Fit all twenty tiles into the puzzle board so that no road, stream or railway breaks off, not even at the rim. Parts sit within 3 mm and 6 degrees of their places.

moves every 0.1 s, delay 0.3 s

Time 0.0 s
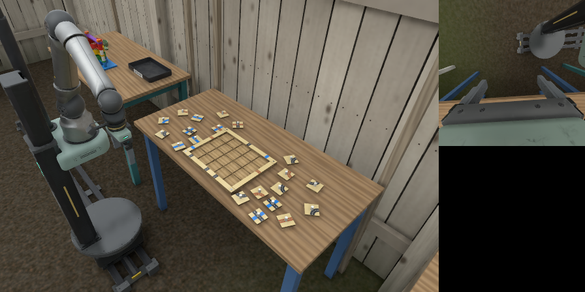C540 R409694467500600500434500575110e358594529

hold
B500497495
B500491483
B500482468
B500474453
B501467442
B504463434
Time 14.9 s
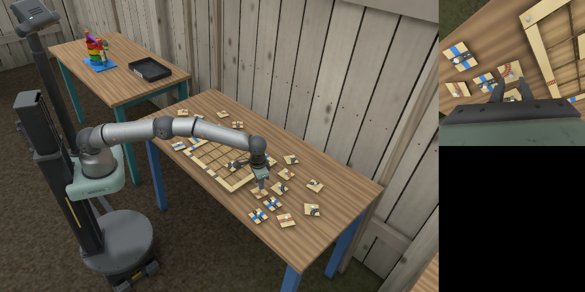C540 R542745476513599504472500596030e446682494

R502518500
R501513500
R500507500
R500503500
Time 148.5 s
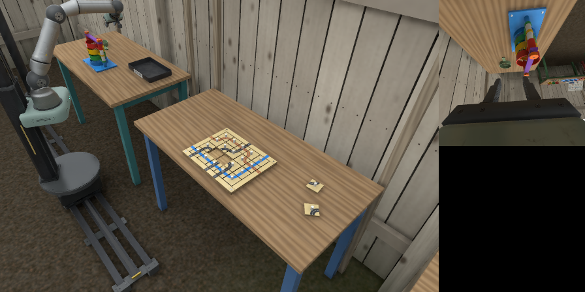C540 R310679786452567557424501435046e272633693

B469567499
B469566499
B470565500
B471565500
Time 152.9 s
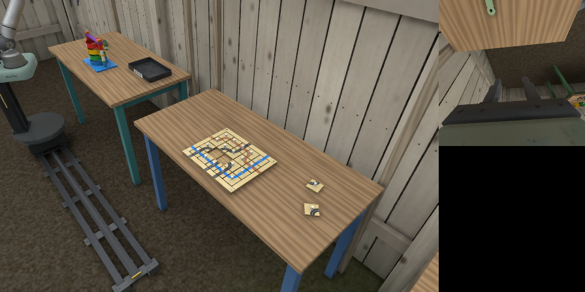C540 R203687918477593527424500435046e154637836

R531557485467499471500
R528557489467500471500
R525555492467500472500
R518548497471499475500
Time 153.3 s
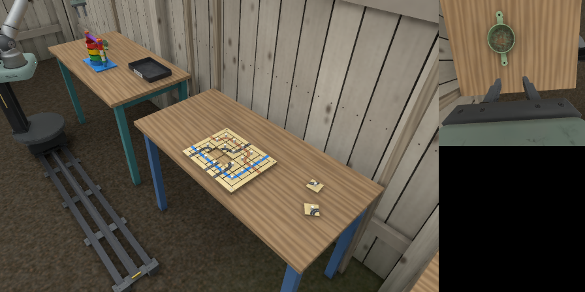C540 R217708912519596479424500435046e149647852

R512541502475499479500
R507532503482500485500
R504525503489500490500
R501514501495500495500
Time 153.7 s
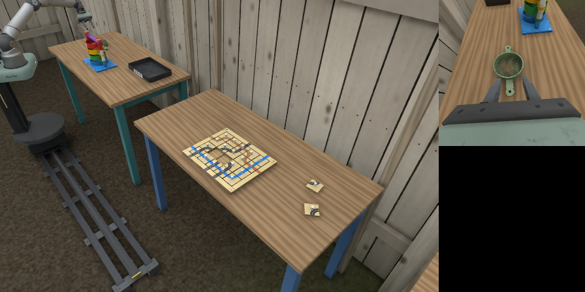C540 R226730909551563442425500434046e143669871

R500508501498500498500
R500503500
hold
hold
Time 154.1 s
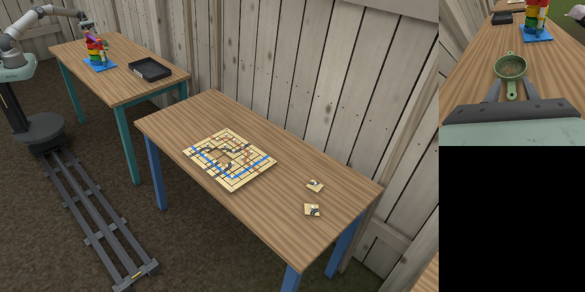C540 R228739911558547434425500434046e142686879

hold
hold
R500501499
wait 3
R502502498
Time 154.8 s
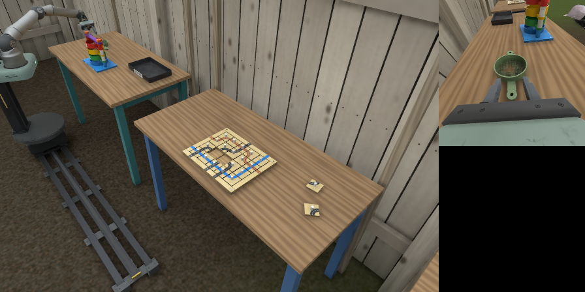C540 R228739910558547434425500434046e142687879

R504504497
R506508495
R507513494
R508518494
R508521494
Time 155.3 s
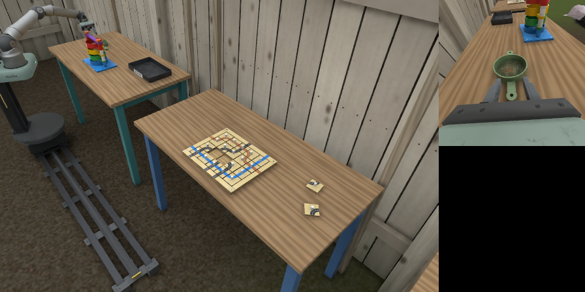C540 R228740910558547434425500434046e143687879

R507521495
R505519496500501500500
R502516499
R501512500
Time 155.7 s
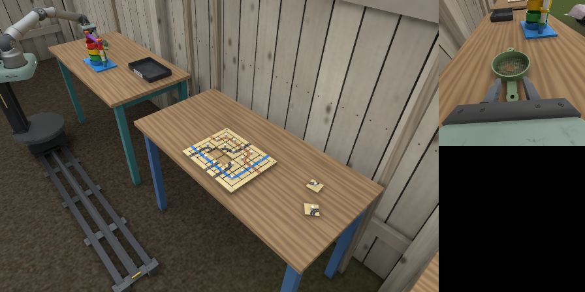C540 R232748907558547434425500434046e145690879

R500507500
R500503500
hold
R500501500500500500460
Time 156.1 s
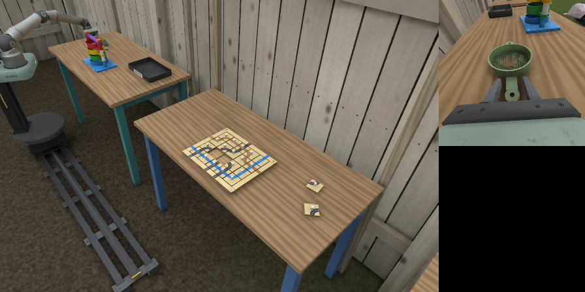C540 R233755906558547433424500435046e146694880

R500500500500500500460
R500500500500500500474
hold
hold
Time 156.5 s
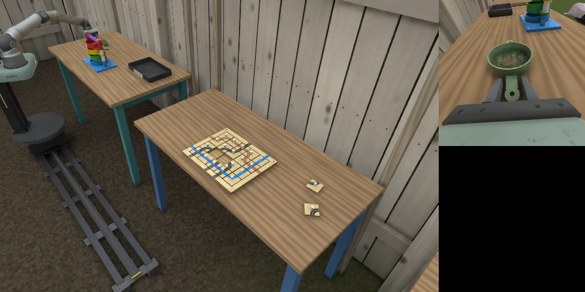C540 R233756906558547433424500435026e146695880

hold
R500495500
R500490500
R500480500e495490499
R501472498
R503465491
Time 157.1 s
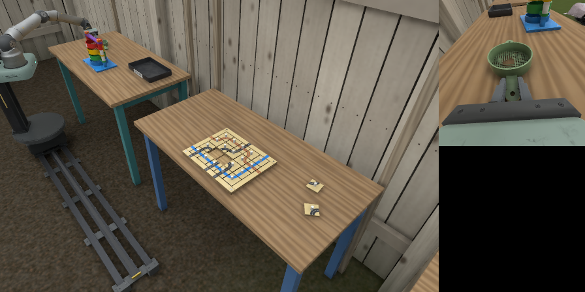C540 R233754906558547433424500435025e146694880

R508459482499500500500
R512452472
R515449463
R517447458
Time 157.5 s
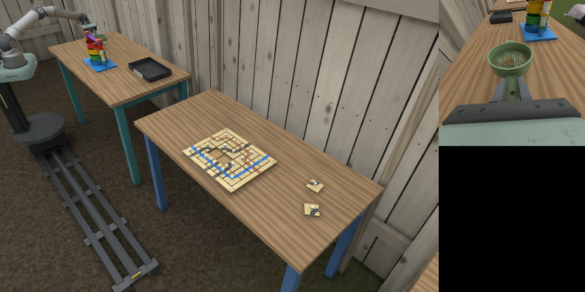C540 R234741903558547433424500435025e144687878

R517446456
R517445456e495460475
R518446456e496465475
R518449457
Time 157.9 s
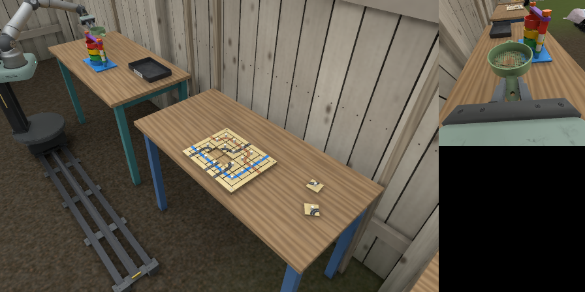C540 R241719887558547433424500435025e142667871

R518452457
R516458458
R515463461500499499500
R513471468
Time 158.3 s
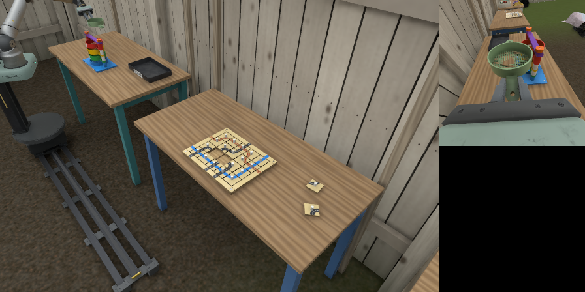C540 R249696868558547433424500435025e142651859

R509479477
R506488487
R503495494
R501498498
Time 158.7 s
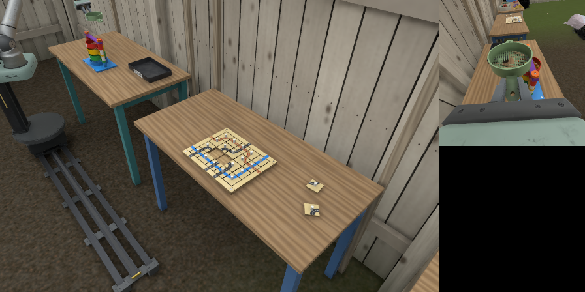C540 R255681852558547434425500434025e142641848

hold
hold
hold
hold
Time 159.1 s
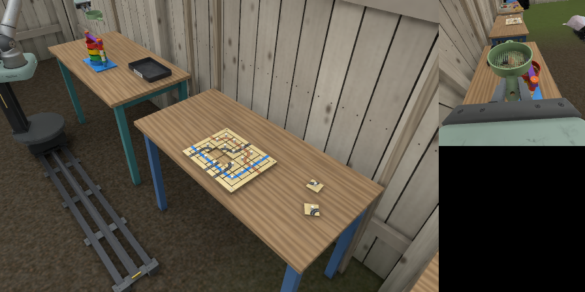C540 R256679849558547434425500434025e143639846

B501498500
B503494500
B505489500
B507484500
R500500500 B510480500
B512476500
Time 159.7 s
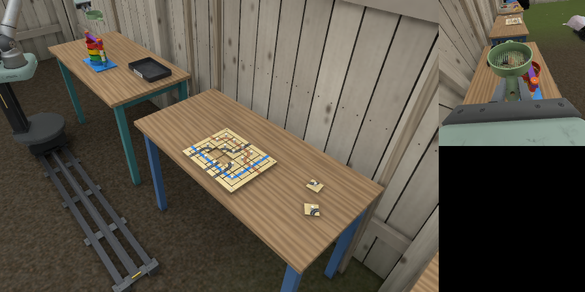C540 R257679848558547434425500434025e144639845

B512472500
B514469500
B517465500
B519461500
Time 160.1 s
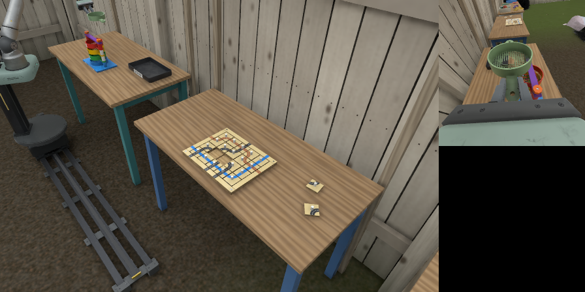C540 R264679840558547434425500434025e150639838

B520457500
B521454500
B523451500
B524448500
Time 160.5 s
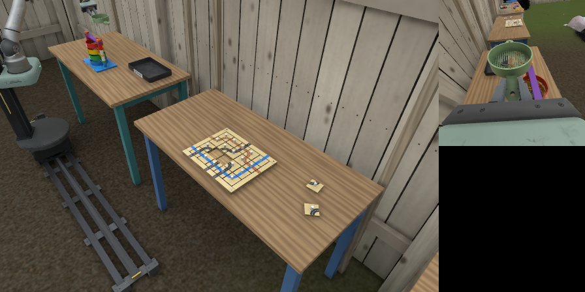C540 R276679827558547434425500434025e161639826

B526445500
B527443500
B528441500
B529439500
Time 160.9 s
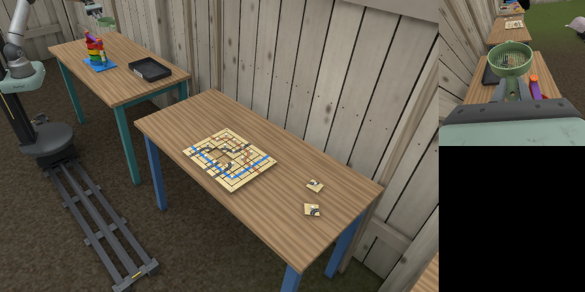C540 R292679808558547434425500434025e176639808

B529437500
B530435500
B531434500
B531434500
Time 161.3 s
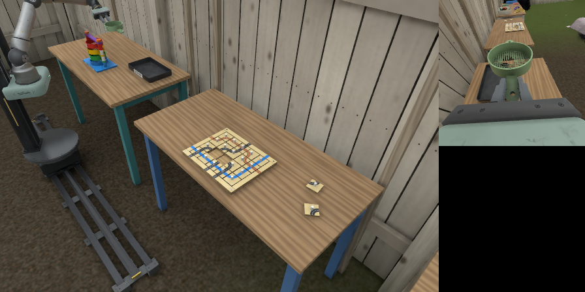C540 R311679786558547434425500434025e195639786

B531433500
B531433500
B532433500
B532433500
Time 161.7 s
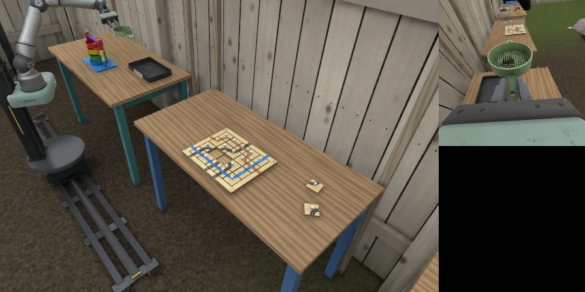C540 R332679762558547434425500434025e216639762

B531434500
B530435500
B529436500
B529437500
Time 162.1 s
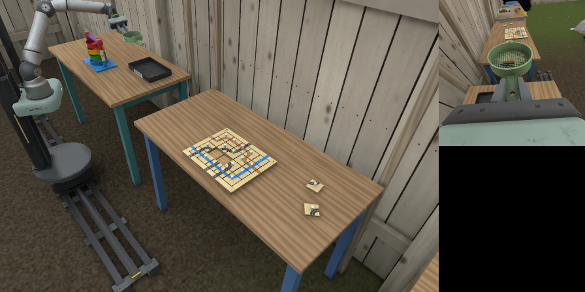C540 R353679737558547434425500434025e237639737

B529439500
B528442501
B526444501
B525446500
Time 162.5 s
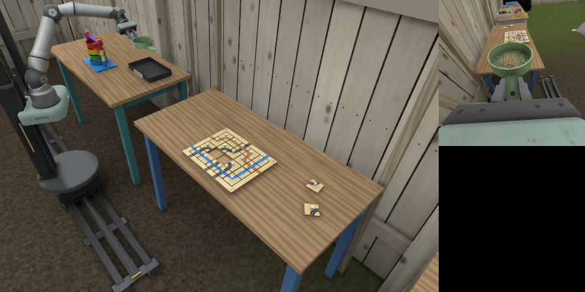C540 R374679714558547434425500434025e258639713

B524449500
B522452500
B521455500
B520458500
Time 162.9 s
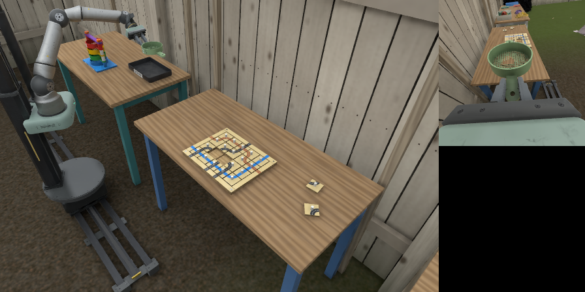C540 R391679693559547434425500434025e276639692

B518462500
B516466500
B514470500
B512473500
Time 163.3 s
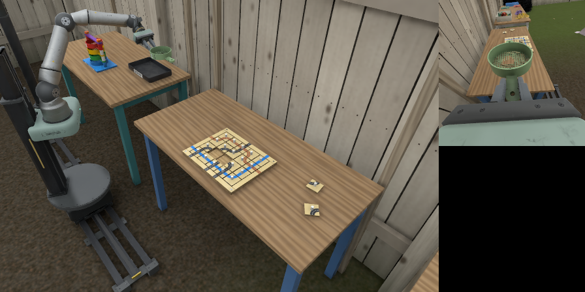C540 R405679677559547434425500434025e290639675

B510478500
B509482500
B506486500
B504491500
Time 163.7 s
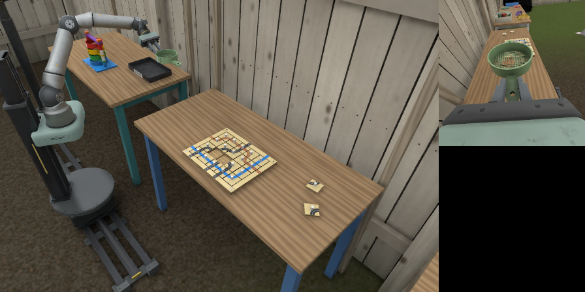C540 R414679666559547434425500434025e300639664

B503496500
B501497500
B503493500
B507486500
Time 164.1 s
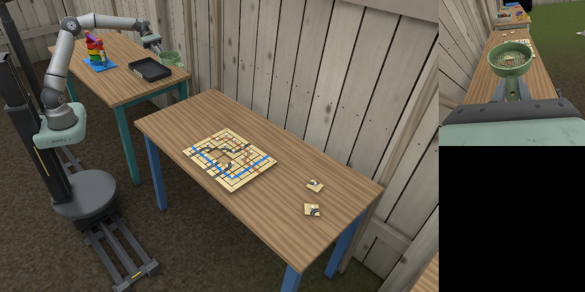C540 R418679662559547434425500434025e305639659

B510477500
B514469500
B518463500
B520457500
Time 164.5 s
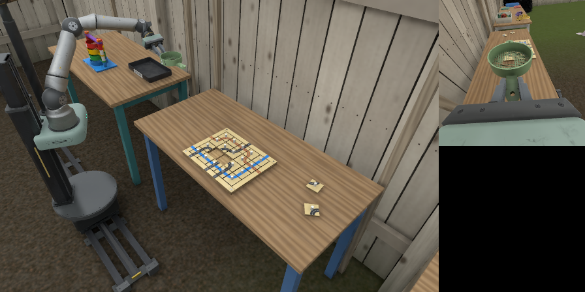C540 R421679659559547434425500434025e307639656

B522451500
B525447501
B527443501
B528440500
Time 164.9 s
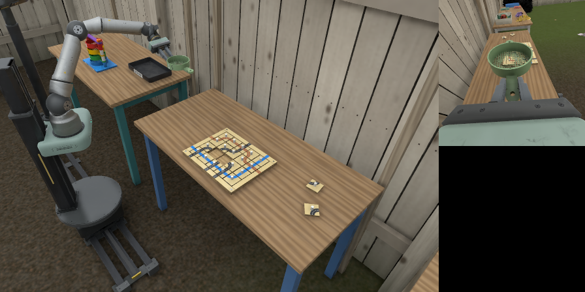C540 R433679644559547434425500434025e318639643

B529438500
B529438500
B529438501
B528438501
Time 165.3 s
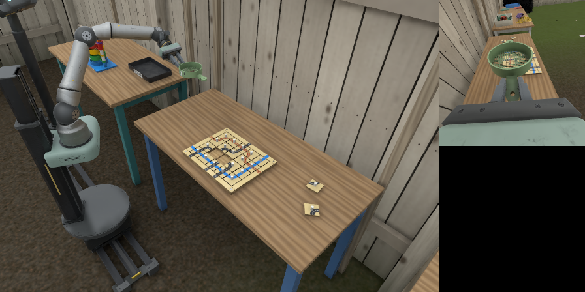C540 R452679623559547434425500434025e336639622

B527440500
B527443500
B525447500
B522451500
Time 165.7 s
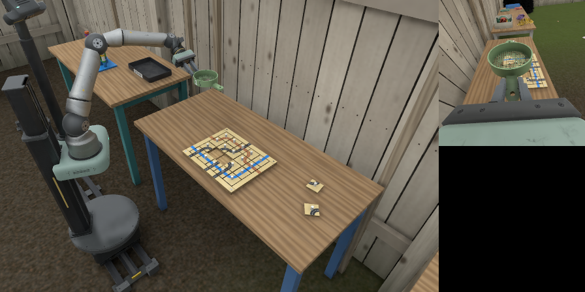C540 R472679600559547434425500434025e356639599

B520457500
B517464501
B514470500
B511477500
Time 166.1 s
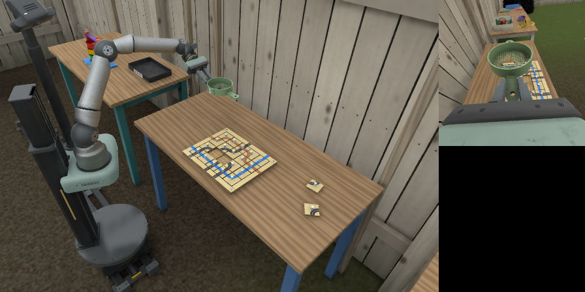C540 R488679581559547434425500434025e373639579

hold
hold
hold
hold
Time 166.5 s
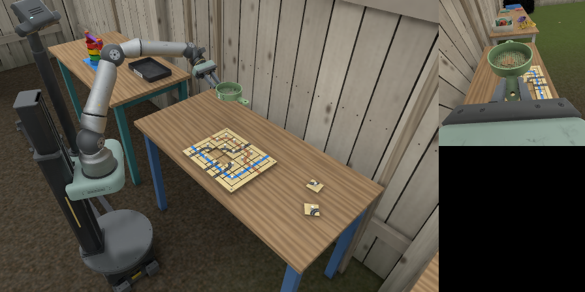C540 R497679571559547434425500434025e383639568

hold
hold
R503500497
R508500491
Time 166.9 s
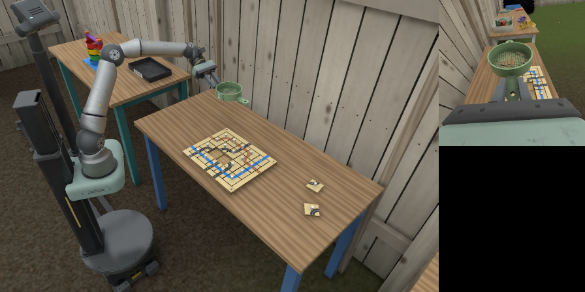C540 R497679572559547434425500434025e383639568

R519500480
R529500468501500501500
R538501459501501501500
R542502455501501501500
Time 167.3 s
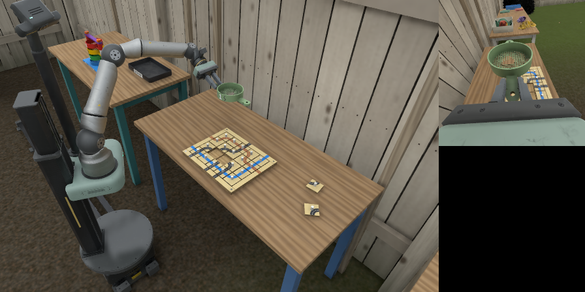C540 R499679569559547434425500434025e384639567

R545507453
R545512452501500500500
R545521452501500500500
R545530452501500501500
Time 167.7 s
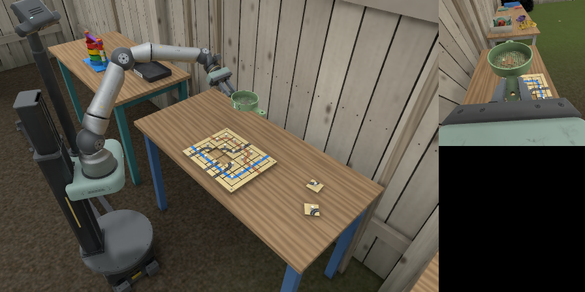C540 R516680551557549434424500435025e395641563

R545540452501500501500e542528488
R545548453501500500500
R545554453501500500500
R544558452
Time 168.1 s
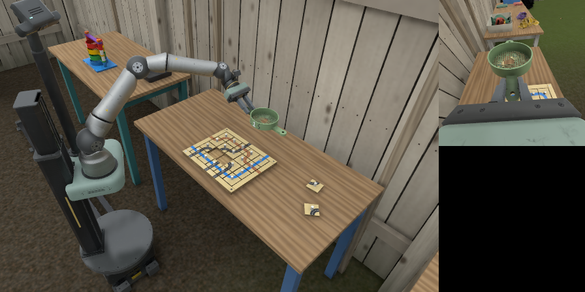C540 R536691530556551434424500435025e412648557

R544559452501500501500
R543556454501501501500
R538547460
R532539468
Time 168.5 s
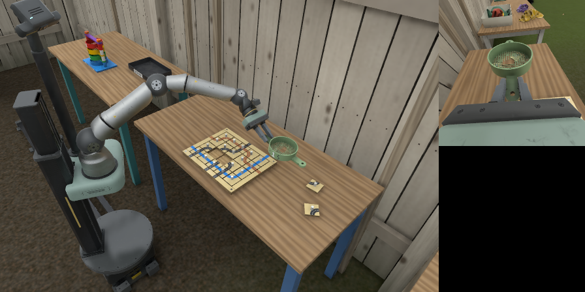C540 R555714509555553435423500436025e432665549

R524530477501499500500
R517526484
R509516491
R503510497
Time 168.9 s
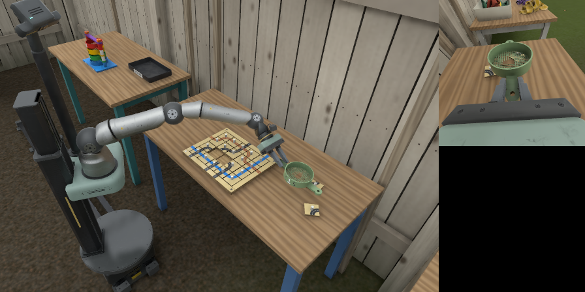C540 R571734492553554435423499437025e448690532

R500503500
R500501501
hold
hold
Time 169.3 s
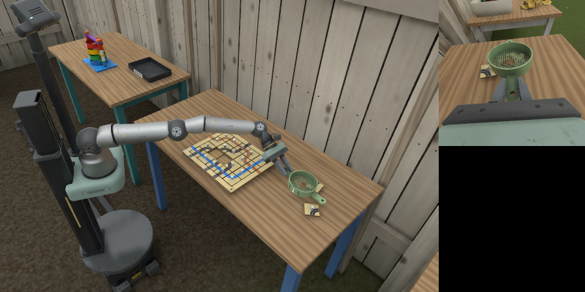C540 R574740489553555436423500436025e452706522

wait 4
R500504501
R500509501
R500513500
R500514500
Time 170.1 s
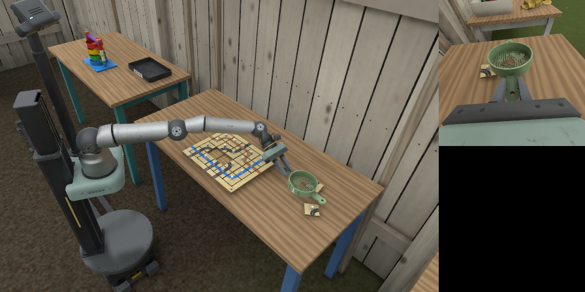C540 R574740489554555436423500436025e452706522

R500512500
R500509500
R499504498
R497501497500501500500
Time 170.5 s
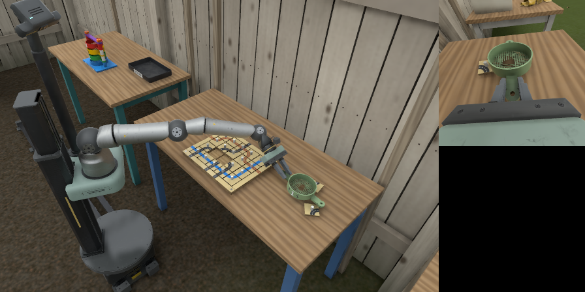C540 R574746489554554435423500436025e452707523

R493499496500502500500
R488500495500503500500
R486499497500505499500
R485500499500507500500
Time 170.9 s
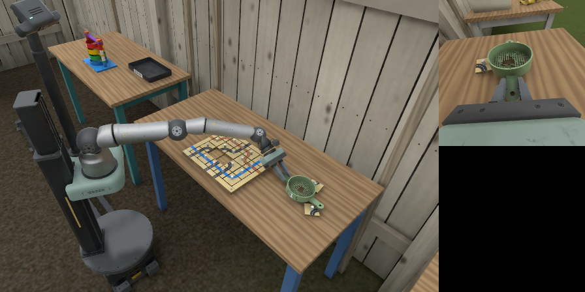C540 R573748488553555435423500437025e452707524

R481500499500505500500
R476499496499502500500
R473499495
R474500495
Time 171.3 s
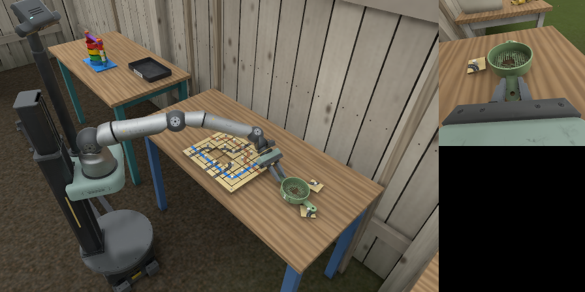C540 R567748487548555431418500443025e450699530

R474500495
R474500495e487481518
R474500495e487483518
R474499495500501500500e487484516
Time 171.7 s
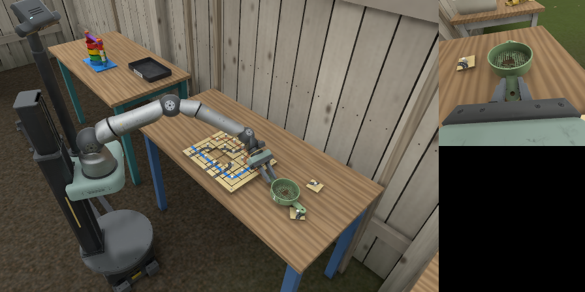C540 R556748485548554431418500443025e445685539

R474500495e488486515
R474500495e488488514
R475499495e488489513
R477500495e489491512
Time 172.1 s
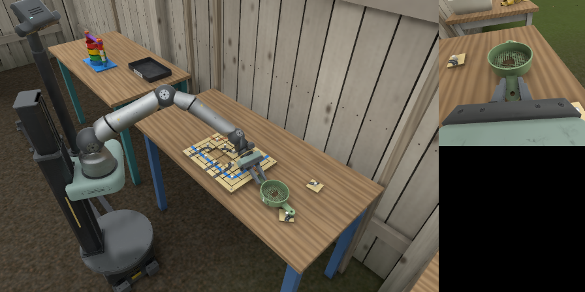C540 R544748482548554431417500443025e439677547

R482500497e492494510
R486500497e494496508
R492500498e496498505
R496500499e498500503
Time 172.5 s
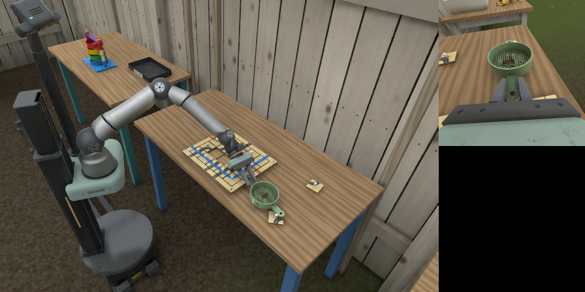C540 R534748480547554431417500444025e434672552

Re499500501
hold
hold
R500495500
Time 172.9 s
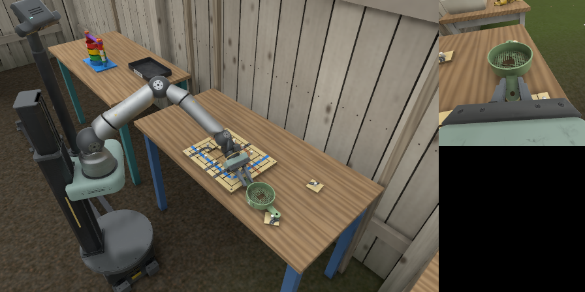C540 R531748480547554431417500444025e432671555

R500489500
R501483501
R503480502
R510482507500498500500
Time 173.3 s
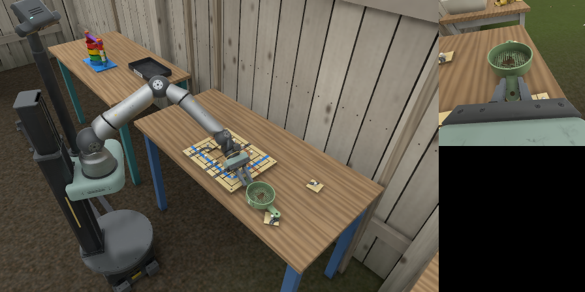C540 R531746480547554431417500444025e432670554

R520487514501496500500
R533494524501494500500
R543498532501492501500
R548500537501491501500
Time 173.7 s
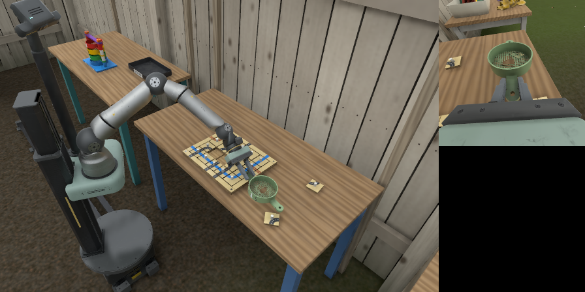C540 R534739482548555432418500442025e430665552

R549500537501490500500e519525487
R549500538501490500500e521531486
R547500538501490501500e522536483
R541500533501491501500
